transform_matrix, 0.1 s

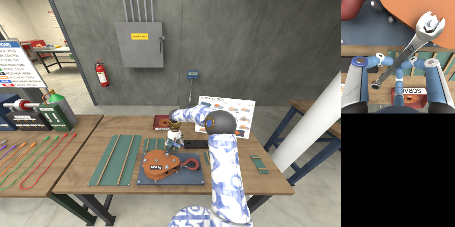R 577 126 65, -1 2 -100, 48 88 1, 14, tips 0 -20 132, 9 10 131, -9 9 130. Base. Camera 27 151 745, 80 0 -60, -1 -100 0
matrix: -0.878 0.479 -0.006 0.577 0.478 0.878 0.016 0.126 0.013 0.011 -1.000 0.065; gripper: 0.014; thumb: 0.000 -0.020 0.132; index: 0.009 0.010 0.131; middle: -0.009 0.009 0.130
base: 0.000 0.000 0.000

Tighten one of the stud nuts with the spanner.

matrix: -0.847 0.531 -0.005 0.575 0.531 0.847 0.017 0.119 0.013 0.011 -1.000 0.066; gripper: 0.000; thumb: 0.000 -0.014 0.129; index: 0.007 0.000 0.127; middle: -0.007 0.006 0.128
